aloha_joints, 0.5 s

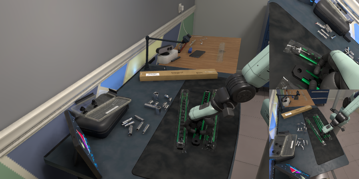R joints 27 35 -44 128 20 -3 23, 149 -419 18, 0 0 -100, -22 -97 0, 6, tips 17 32 107, 18 62 108, 6 44 74, -10 41 66, -21 39 60. Camera 813 -528 561, -87 -16 -47, -15 99 -5
[0.474, 0.619, -0.762, 2.225, 0.354, -0.057, 0.409, 0.06, 0.017, 0.032, 0.107, 0.018, 0.062, 0.108, 0.006, 0.044, 0.074, -0.010, 0.041, 0.066, -0.021, 0.039, 0.060]

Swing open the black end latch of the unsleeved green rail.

[0.505, 0.644, -0.723, 2.222, 0.357, -0.086, 0.418, 0.06, 0.018, 0.032, 0.106, 0.018, 0.062, 0.108, 0.006, 0.044, 0.074, -0.010, 0.041, 0.065, -0.021, 0.039, 0.060]
